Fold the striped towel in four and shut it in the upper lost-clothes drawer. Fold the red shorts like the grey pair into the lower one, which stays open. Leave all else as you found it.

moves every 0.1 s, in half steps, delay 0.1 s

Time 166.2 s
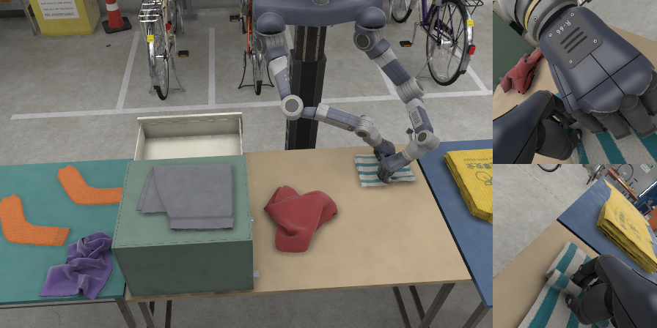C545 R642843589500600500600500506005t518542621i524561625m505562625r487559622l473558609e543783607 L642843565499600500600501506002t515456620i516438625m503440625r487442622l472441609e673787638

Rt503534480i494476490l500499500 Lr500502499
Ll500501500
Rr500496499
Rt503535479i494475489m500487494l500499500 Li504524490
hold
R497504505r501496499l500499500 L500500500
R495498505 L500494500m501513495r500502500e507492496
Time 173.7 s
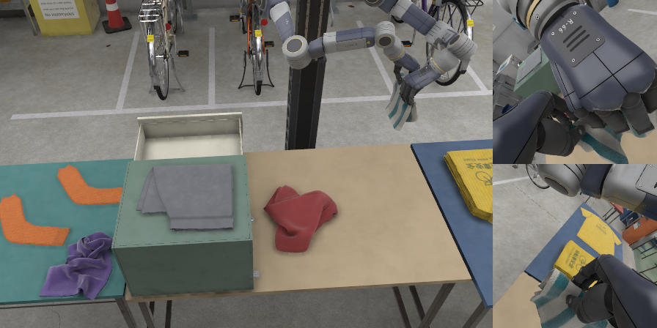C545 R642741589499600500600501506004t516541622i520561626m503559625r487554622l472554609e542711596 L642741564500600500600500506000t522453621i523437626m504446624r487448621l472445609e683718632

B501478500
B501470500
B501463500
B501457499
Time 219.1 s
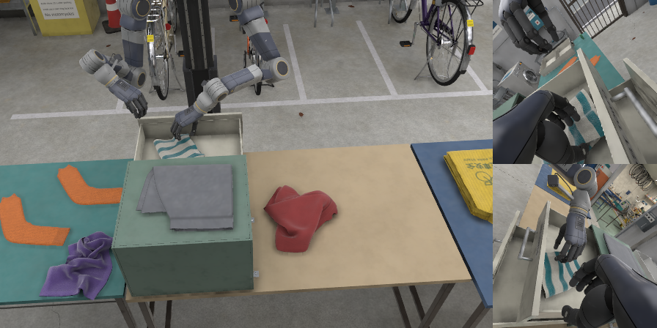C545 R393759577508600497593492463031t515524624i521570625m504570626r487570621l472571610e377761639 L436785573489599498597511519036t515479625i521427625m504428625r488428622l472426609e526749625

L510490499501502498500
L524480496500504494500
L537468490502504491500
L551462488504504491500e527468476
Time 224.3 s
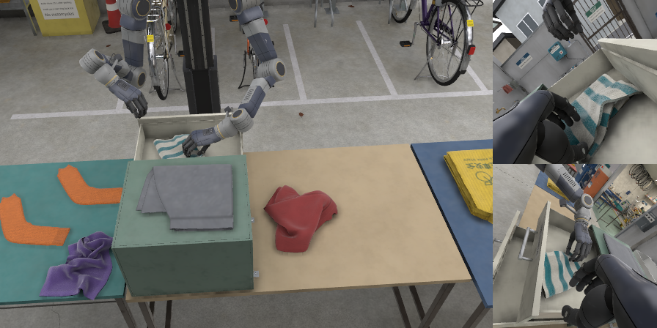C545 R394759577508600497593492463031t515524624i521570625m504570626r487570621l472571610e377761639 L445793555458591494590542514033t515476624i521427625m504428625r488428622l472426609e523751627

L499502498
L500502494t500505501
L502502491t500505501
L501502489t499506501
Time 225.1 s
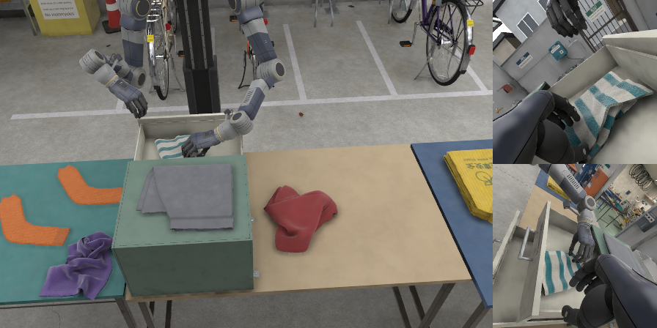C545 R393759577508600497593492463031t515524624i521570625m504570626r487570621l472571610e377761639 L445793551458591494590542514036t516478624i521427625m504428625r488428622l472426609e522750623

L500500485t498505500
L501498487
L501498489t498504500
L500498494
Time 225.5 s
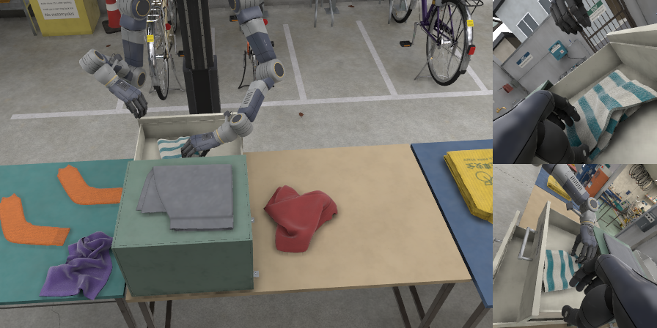C545 R393759577508600497593492463031t515524624i521570625m504570626r487570621l472571610e377761639 L445792547459591494590542514038t515480624i521427625m504428625r488428622l472426609e521748620

L501500498
Lt498502501
Lt498501501
hold
Lt499501500
R506502500500496500500
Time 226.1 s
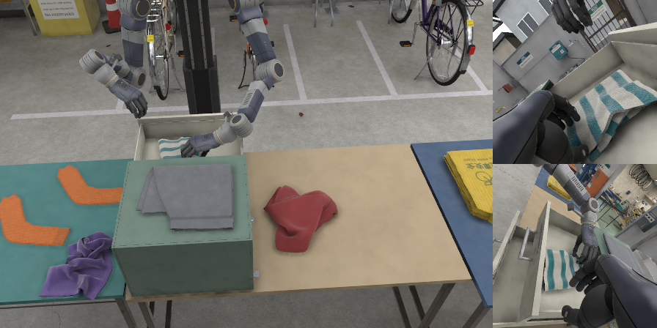C545 R393759577508600497593492463031t515524624i521570625m504570626r487570621l472571610e377761639 L445792546459591494590542514037t514480625i521427625m504428625r488428622l472426609e521748619

R514506498501492502500t500499500r500501500l500501500 Lt500501500
R524510496501486504500 Lt500501500
R529516494501482504500i500501500m500501500l500502500
R533522493501480504500t500499500r500501500
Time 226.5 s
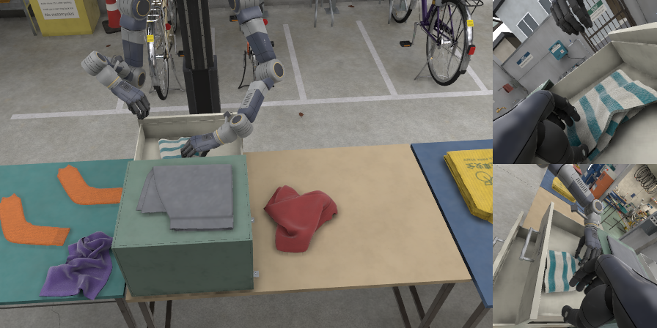C545 R396761576507600498595493469032t515523624i521570625m504570626r487571621l472572610e377761638 L445792546459591494590542514037t514480625i521427625m504428625r488428622l472426609e521748619

R535526492502478506500t500499500i500502500m500502500r500502500l500502500 Lt501500500
R537530492500476506500t500499500
R538534494500476506500t500499500
R538536494501478504500
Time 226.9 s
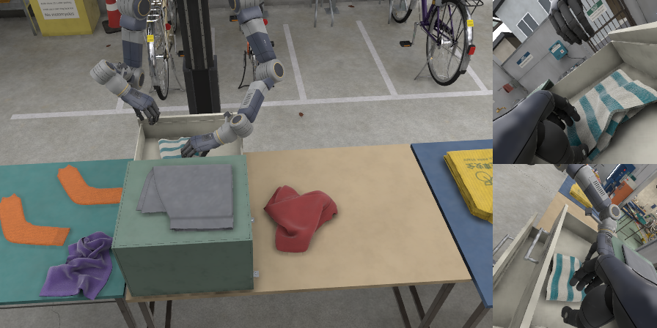C545 R404767574503600500599497485034t515522624i521572625m504572626r487572621l472574610e377761635 L445792546459591494590542514036t515479625i521427625m504428625r488428622l472426609e521748619

R540538493501480502500
R542544495499484502500 Lt500501499
R545548496498486501500
R539552498500488500500
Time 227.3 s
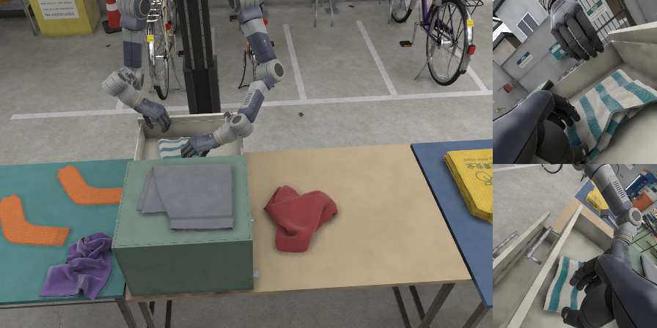C545 R412776572500600500600500500035t515522624i521572625m504572626r487573621l472574610e378760634 L445792546459591494590542514036t515479624i521427625m504428625r488428622l472426609e521748619

R531556498500488500500 Lt501501500
R516554498
R504550501498496499500 Lt501500501
R501540504
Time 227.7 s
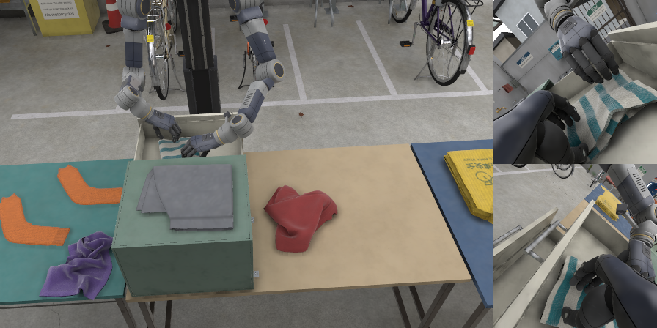C545 R419788571500600501600500508035t515522624i521572625m504572626r487573621l472574610e380761635 L445792546459591494590542513036t515479624i521427625m504428625r488428622l472426609e521748619

R499528502
R499514502
hold
Rm500501500
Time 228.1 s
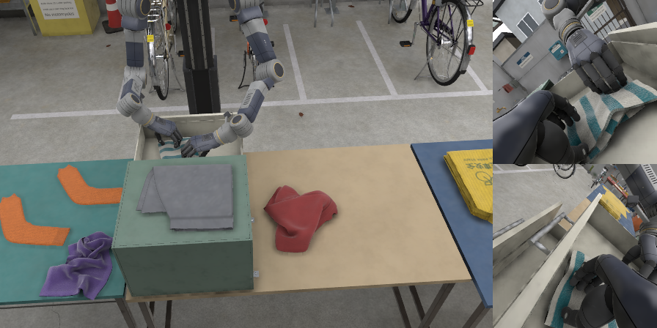C545 R419794571500600500600500510035t515522624i521572625m504572625r487573621l472574610e381762637 L445792546459591494590542513036t515478624i521427625m504428625r488428622l472426609e521748619

Rt500499500
hold
R499502504t501499500 L500498500t500502501
R500502508
R498502509m500501501r500500501 L499500498t500502500
R499500511 L499500498
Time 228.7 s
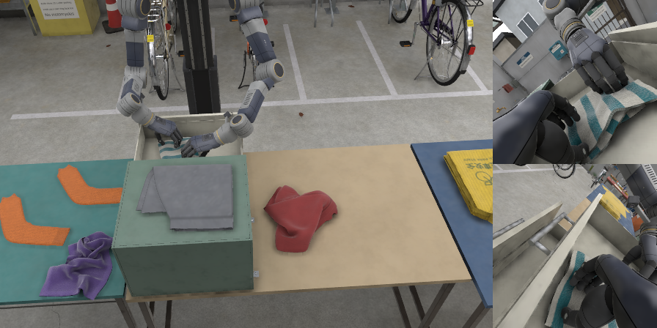C545 R419794571500600499600500509036t515521624i521572625m504572625r487573621l472574610e381762638 L445792546459591494590542514036t516478625i521427625m504428625r488428622l472426609e521747619

R499500511 L499500498
R499502511t500499501 L499500498t499502500
R499502511
R499502511m500502501 L500500500
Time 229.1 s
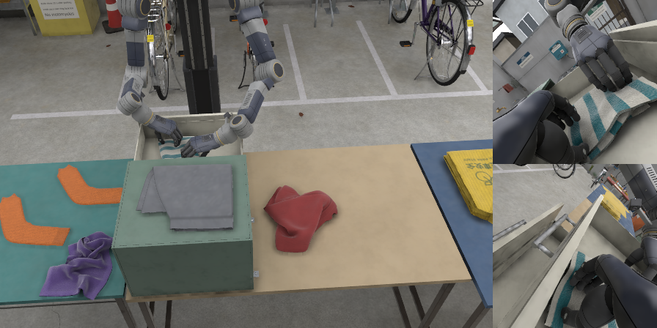C545 R419794573500600499600500509036t515521624i521572625m504572625r487573622l472574610e381762639 L445792545459591494590542513036t516479624i521427625m504428625r488428622l472426609e520747618

R499502511r500500499 L502500499t498502500
R499500511 L501498498
R499502511502500501500
R499502511t500500499 L500500500
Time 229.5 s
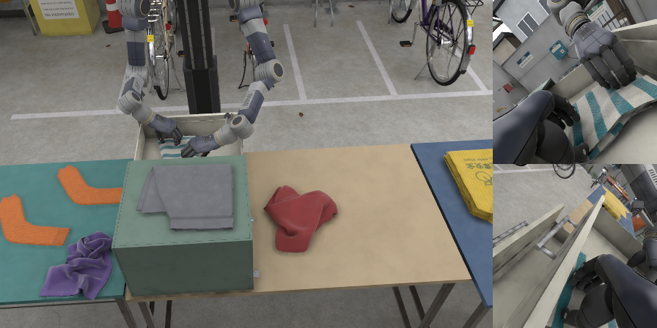C545 R419794574501600499600500509036t515521625i521572625m504572625r487573621l472574610e382763641 L445792544459591494590542514036t515479624i521427625m504428625r488428622l472426609e520747618

L500500500
Rr501500500
Rm501501501
hold
R499500504
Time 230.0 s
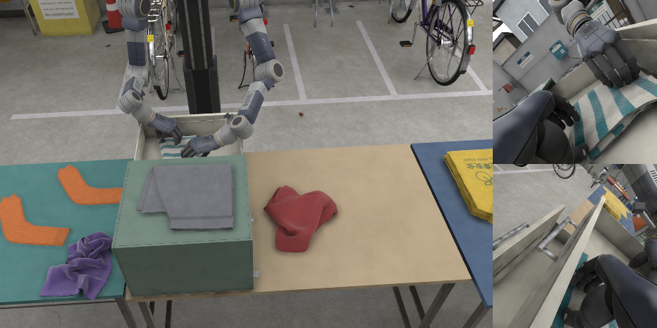C545 R419794575500600500600500509036t515521624i521572625m504573625r488573621l472574610e382763641 L445792544458591494590542514036t515479624i521427625m504428625r488428622l472426609e520747617

R499488502r500500501 L499492504
R499474502 L499484504499500498500
R498456501501502502500r499500500 L502474506499502496500t499501501
R494442500500506500500m500500499 L504466507501502496500t500499500
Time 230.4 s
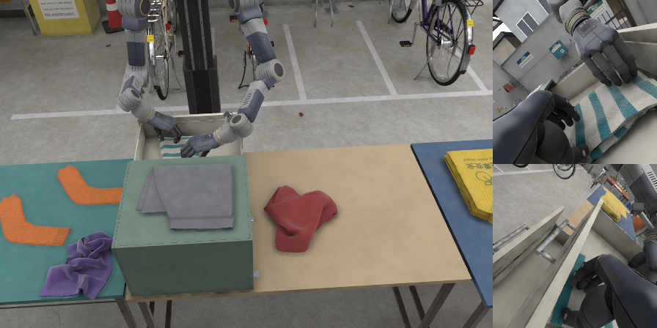C545 R419790575500600500600500509037t515521624i521572625m505573626r488573622l472574610e382763640 L445790544459591494590541513037t514480624i521427625m504428625r488428622l472426609e521747617

R485432500500510500500m499499499 L505460511502498493500e522488498
R473426501500516500500 L508460512502494491500e527488501
R463426500500518500500 L510460514502492491500t501499500
R456432500500518500500 L513458515502492491500
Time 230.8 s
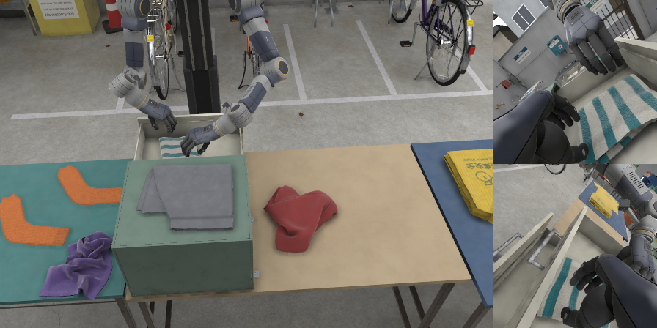C545 R414775575500600500600500500037t515521624i521572625m504573625r487573621l472574610e380762637 L447782546465593494592536516036t514479624i521427625m504428625r488428622l472426609e525745618

R454442498500518500500 L515460517503492489500
R454452500499520498500 L517462516503492489500
R455460502498522494500 L521462517503492489500
R454464507495524491500 L523462516503492489500
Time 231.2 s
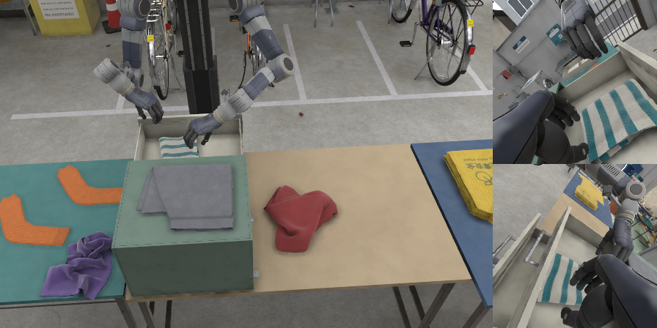C545 R404763574501600499599499485037t515521624i521572625m504573625r487573621l472574610e377760633 L451773549473596494593528523036t515478624i521427625m504428625r488428622l472426609e530743619

R453468509493526490500 L523464516503492489500
R451472511495526489500e491502519 L523466516504492491500t500501500r500499500l500499500
R449474516495526491500e485502521 L523468516502490491500
R447476519495526491500e487502522 L523470514502490491500t500502500i500499500m500499500r500498500l500498500e523484502
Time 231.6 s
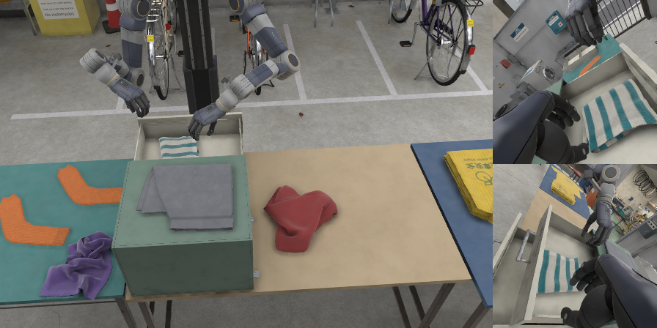C545 R394756576509599494593490466037t515521624i521572625m504573625r487573621l472574610e376761636 L456766552481598494593520529036t515479624i521427625m504428625r488427622l472425609e535740620

R447478519495524489500e490502524 L525472514503488495500e522484504
R448478521493524490500e492502523 L525472514503486497500t500502500i500498500m500498500r500498500l501498500
R446480523495526491500e492502523 L527472513503484497500
R447480525495526491500e494502522 L527472513503484497500t500502500i500498500m500498500r500498500l500498500
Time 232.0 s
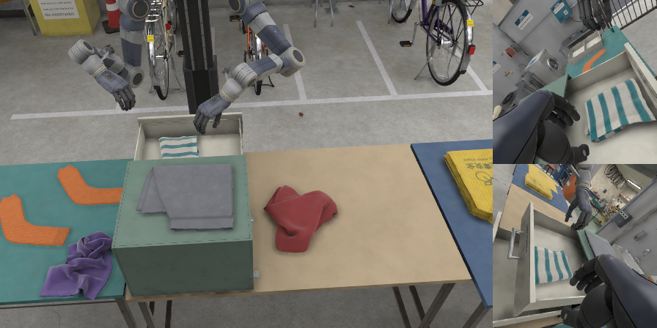C545 R382752580515598487584481449037t515521624i521572625m504573625r487573621l472574610e374761642 L462760555485599495591516539039t515480624i521426625m504426625r488425622l472423609e540737622

R447480525495526491500e496500522 L527474513503484497500
R447482525495526489500e497500519 L527474513501484498500t500502500i500498500m500498500r500498500l500498500
R449482525493524490500e498502515 L528474511501484496500m500498500
R451484524493524491500r500499500e497502513 L528474513503486495500t500502500i500498500m500497500r500498500l500498500
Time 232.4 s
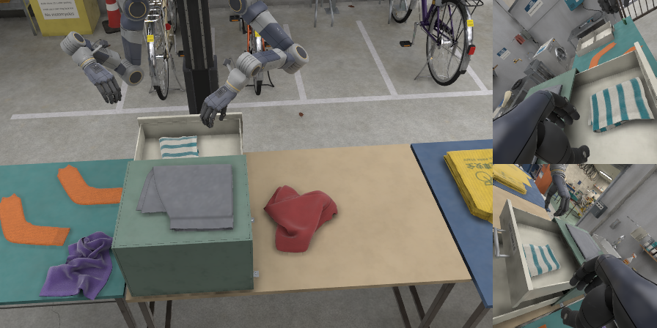C545 R371747585519596480570472435037t515521624i521572625m504573625r487573621l472574610e373762647 L468754557488599494585513550043t515482624i521424625m504424626r487423622l472421609e544736625

R453484524493526491500t500504500i500498500m500499500 L530474512503486497500t500502500m500498500
R453482524492526492500t500502500i500497500m500497500r500497500l500498500 L530476512503484497500t500503500i500498500m500498500r500498500l500498500
R454482523490524493500t500502500i500499500m500499500r500497500l500497500 L532476512503484497500
R455484525488524493500t500506499i500497499m500497499r500494500l500494500 L532476512503486497500t500502500i500498500m500498500r500498500l500498500
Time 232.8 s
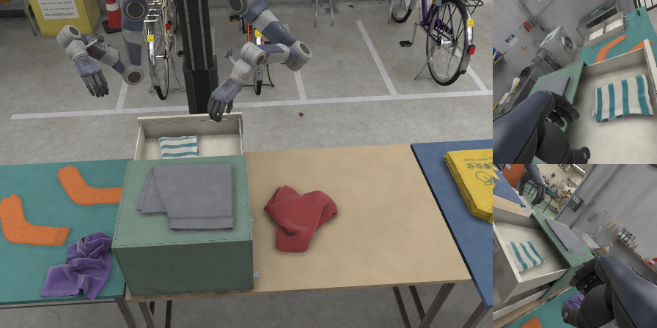C545 R360743589521593470554463425032t515523624i521570625m504571625r487571621l472573610e374762650 L475749559492600496579509560048t515485624i521422625m504421626r487421622l472419610e547734627

R457484524486524496500t500503500i500496500m500495500r500496500 L532478512501486498500
R457484524486522496500t500503500r500495500l500495500 L532480512501484498500t500502500i500498500m500498500r500498500l500498500
R459484524486522494500t500502501m500496501 L535480513503484495500
R459486526486524494500i500496500m500495500r500495500l500495500 L536480511503484495500t500502500i500498500m500498500r500498500l500498500
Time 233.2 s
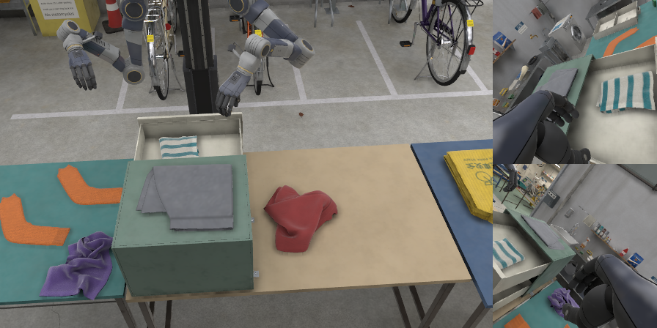C545 R350740594518588456539453421025t515527624i521566625m504566625r487566621l472567610e376763651 L482744561494600496572507569051t515486624i521420625m504420626r487419622l472417610e550733630

R459488526486524496500t500503500i500496500m500495500r500496500 L536480511503484497500
R459486526486524496500t500505500i500496500m500494500r500495500l500494500 L536482511503486497500t501502500i500497500m500498500r500498500l500498500
R460486528486524496500i500496500m500495500r500496500 L536482511503486497500e516484512
R460488528486524496500t500504500i500496500m500495500r500495500l500495500 L536484511503484497500t500502500m500498500r500498500l500498500e516484514
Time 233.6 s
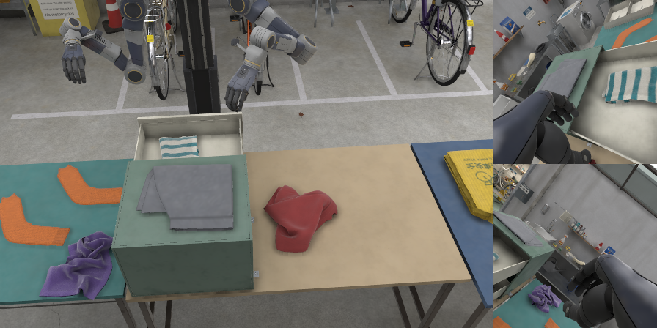C545 R341737598512582444522443421016t515531624i521562625m504560626r487560622l472562610e378763652 L490740563497600498563503577055t515488624i521418625m504418626r487417622l472415610e553731632

R465490524486522496500t500504500i500495500m500496500 L534486511501486498500t500502500
R469492521488518495500t500504500i500495500m500494500r500495500l500494500 L532488510501488498500i500499500r500498500
R476494519491514496500t500505500i500495500m500494500r500495500l500494500 L525492508501490498500
R483496513493510498500t499505500i500495500r500495500 L518494503501492498500
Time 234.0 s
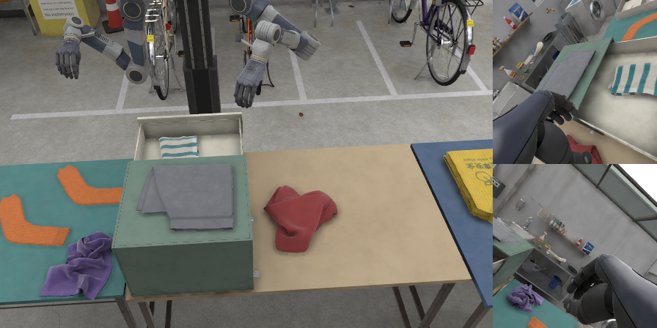C545 R333734603506576435508435424005t516536624i521556625m504554626r487555622l472556610e380763653 L498737565499600499555501584059t515490624i521416625m504416626r487416622l472413610e556728636

R491498507498506499500t499505500i500495500 L509496502
Rt500505500i500496500
Rt500502499i500498499m500499499
Rt501507498i500495499m500498499
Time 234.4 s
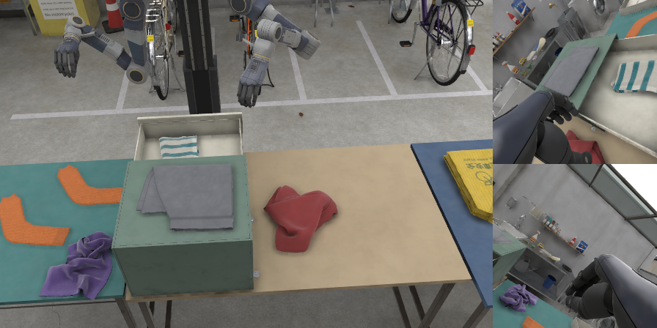C545 R332734604504575434504433425000t515540625i521552626m504551626r487551622l472553610e381763653 L499737565500600500553500585059t515490624i521416625m504416626r487415622l472413610e556728636

Rt501512495i499493497m501497498
Rt501506499i500496499m500499500 B500502500
Rt501503499i500497499 B500507500
B500514500
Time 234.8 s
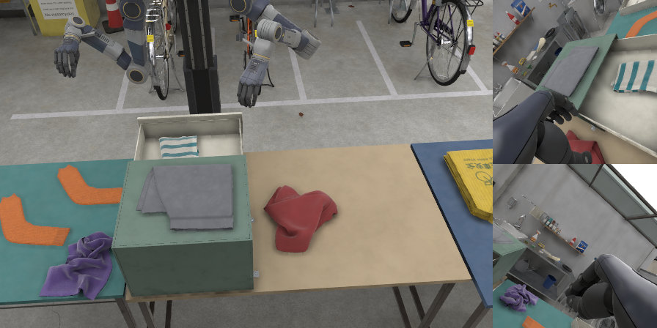C545 R332734604504575434504434425000t514541624i521550625m504550625r487551622l472553610e382763653 L500737565500600500553500585059t515490624i521416625m504416626r487415622l472413610e557727636

Rt501503499 B500522500
B500529500
B500536500
L507500504 B500543500
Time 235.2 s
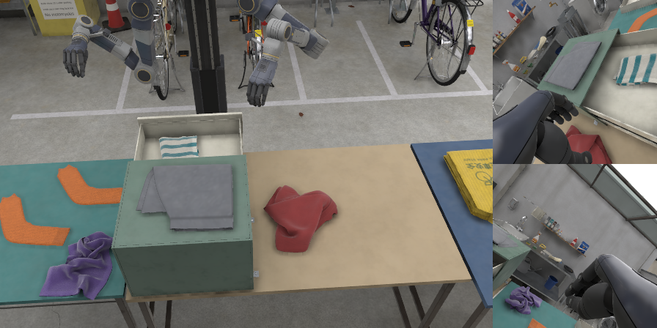C545 R342734605504575434504434425000t514541624i521550625m504550625r487551622l472553610e390763653 L510737566500600500553500585059t515490624i521416625m504416626r487415622l472413610e566728637

B500549500
B500553500
Ri500499500 B501557500
B501560500
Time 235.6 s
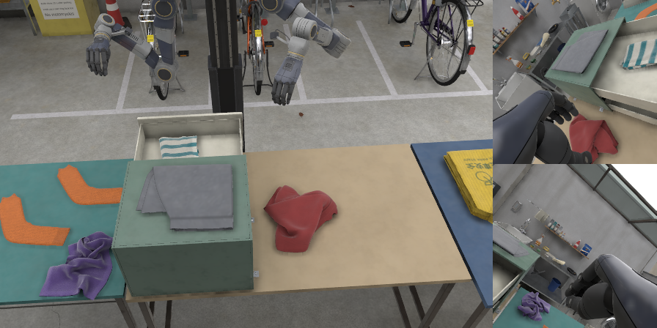C545 R365734606504575434504434425000t514541624i521550625m504550625r487551622l472553610e411763654 L532737567500600500553500585059t515490624i521416625m504416626r487415622l472413610e586728638

B500563499
B500564499
B500565500
B500565500
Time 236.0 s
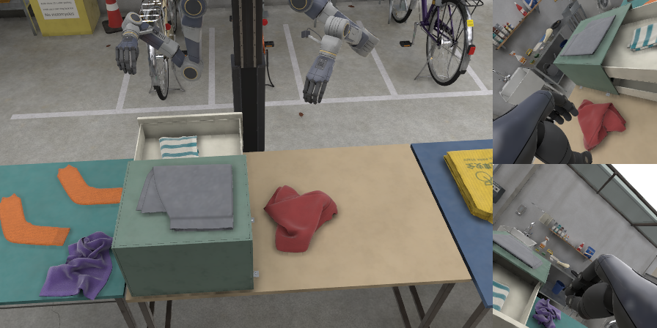C545 R393734607504575434504434425000t514541624i522551626m504550625r487551622l472553610e439763656 L560737569500600500553500585059t515490624i521416625m504416626r487415622l472413610e614728639

B500564500
B500562500
B500558500
R497500503 B501554500
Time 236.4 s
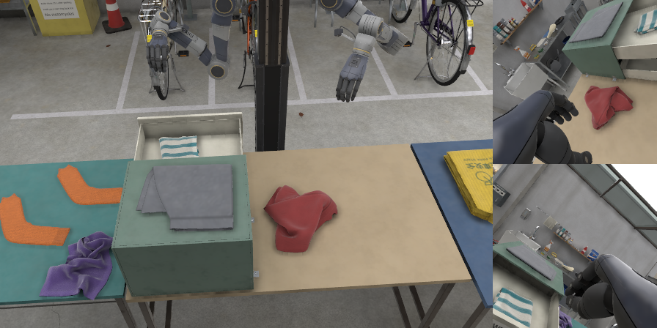C545 R421734609504575434504434425000t514541624i522551626m504550625r487551622l472553610e467763658 L589737570500600500553500585059t515490624i521416625m504416626r487415622l472413610e642728641

B501550500
Rt501504499i499497499 B500545500
B500538500
B500531500
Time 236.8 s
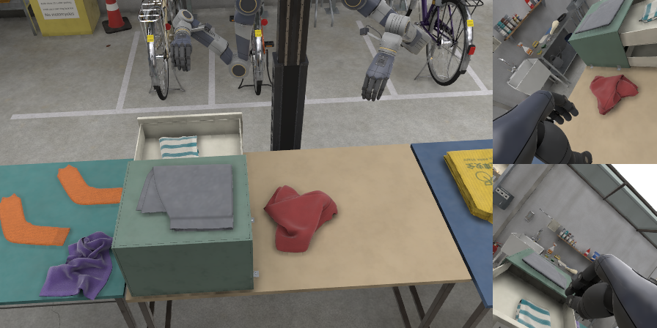C545 R442734610504575434504434425000t515541624i521551626m504550625r487551622l472553610e489763659 L610737571499600500553500585059t515490624i521416625m504416626r487415622l472413610e664728642

Rt501503499 B500524500
Ri500497499 B500517500
B500509500
hold
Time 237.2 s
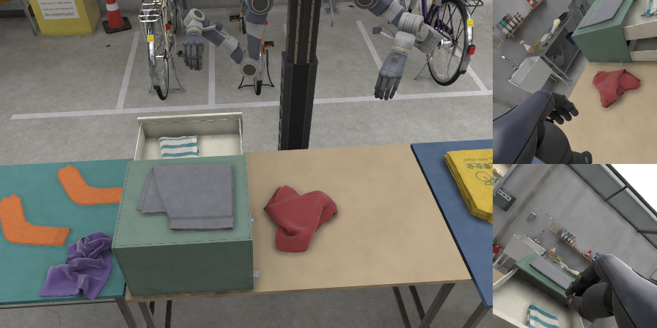C545 R452734611504575434504434425000t515541624i521551626m504550625r487551622l472553610e500763659 L620737572500600500553500585059t515490624i521416625m504416626r487415622l472413610e676727643

Rt501504499
hold
hold
hold
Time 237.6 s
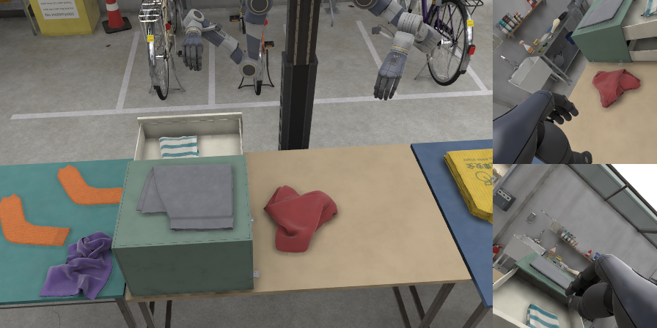C545 R451734611504575434504434425000t515542624i521551626m504550625r487551622l472553610e501763659 L618737572500600500553500585059t515490624i521416625m504416626r487415622l472413610e676728643

Rt501503499
hold
hold
hold
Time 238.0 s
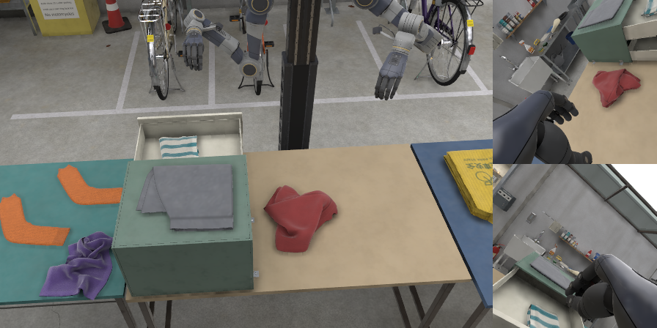C545 R452734611504575434504434425000t515542624i521551626m504550625r487551622l472553610e501763659 L619737572500600500553500585059t515490624i521416625m504416626r487415622l472413610e676728643

hold
hold
hold
hold
hold
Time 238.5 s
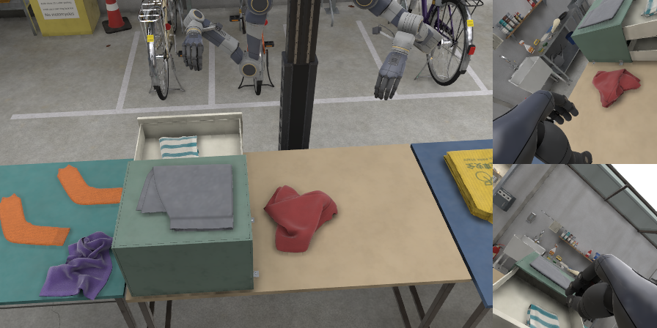C545 R452734611504575434504434425000t515542624i521551626m504550625r487551622l472553610e501763660 L619737572500600500553500585059t515490624i521416625m504416626r487415622l472413610e676728643

hold
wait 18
R501506502e500506500 L501506502e500506500
R501516502e500516500 L501516502e500516500
R501526502e500528500 L501526502e499528498
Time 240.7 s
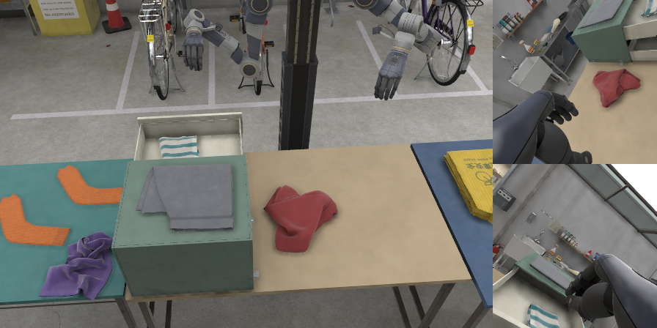C545 R452735611504575434504434425000t515542624i521551626m504550625r487551622l472553610e501764659 L619737572500600500553500585059t515490624i521416625m504416626r487415622l472413610e676728643

R499536502e500536500 L499536502e500538500
R499546502e504540499 L499544502e499544502
R499550502e508542500 L501548504e497548505
R501544504e504542501 L501544504e499544502
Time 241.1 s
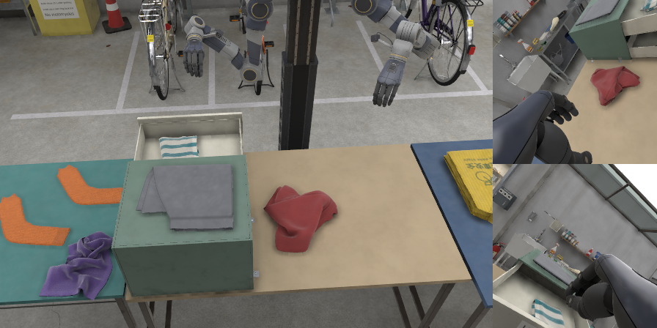C545 R451743611504575434504434425000t515542624i521551626m504550625r487551622l472553610e502771659 L619746572500600500553500585059t515490624i521416625m504416626r487415622l472413610e676736643

R501542504e502542499 L499542502e500542500
R501542502e500542500 L499542502e500540500
R499542502e500542500 L501542502e500542500
R499538502e498540501 L501538502e499540498
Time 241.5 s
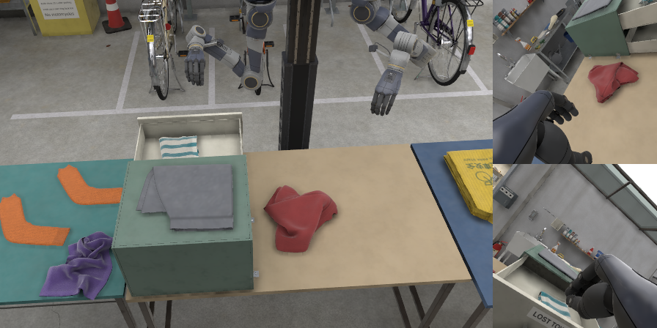C545 R452753611504575434504434425000t515542624i521551626m504550625r487551622l472553610e503780659 L619756572500600500553500585059t515490624i521416625m504416626r487415622l472413610e676746644

R501538502e500540500 L501538502e499540498
R501536502e498540501 L499536502e501538498
R501538502e498540501 L499538502e501540498
R499540502e500540500 L501538502e500540500
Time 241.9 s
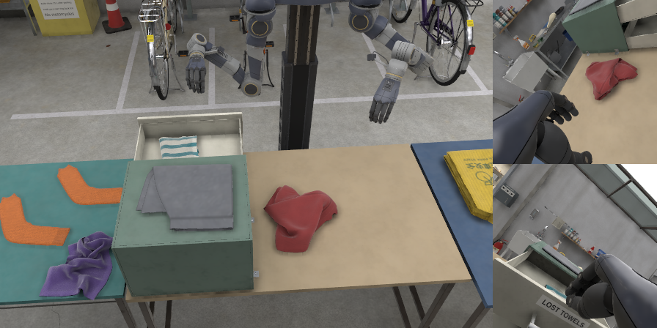C545 R452762611504575434504434425000t515542624i521551626m504550625r487551622l472553610e502789660 L619765572500600500553500585059t515490624i521416625m504416626r487415622l472413610e676755644

R499540502e502540499 L501540502e500540500
R501538502e500540500 L501538502e500540500
R501540502e500540500 L499540502e500540500
R501538502e498540501 L499536502e499538498
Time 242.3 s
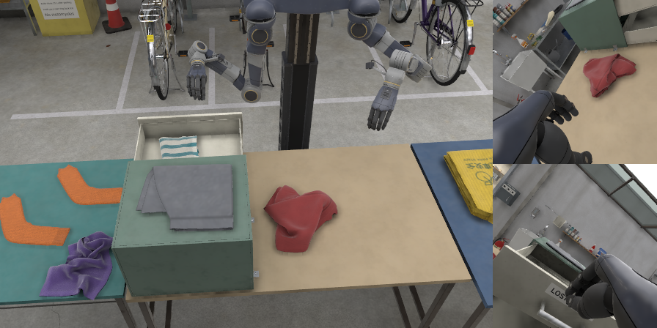C545 R452770611504575434504434425000t515542624i521551626m504550625r487551622l472553610e502798660 L619773572500600500553500585059t515490624i521416625m504416626r487415622l472413610e676764644

R499538502e498540499 L501536502e499540498
R499538502e498540499 L501538502e500540500
R501536502e498540501 L499538502e502538499
R501530502e494540500 L499530504e503532495
